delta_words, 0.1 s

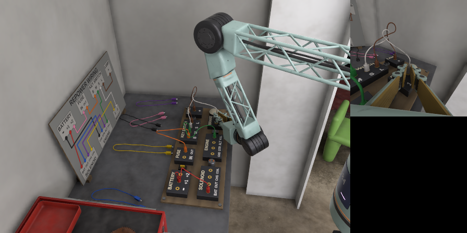R 169 958 1229, -32 27 91, 94 0 34, 13. Base. Camera 1027, -3 61 79, 100 6 0

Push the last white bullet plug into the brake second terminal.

R down 10 tipaway 0 close 12 B500500500
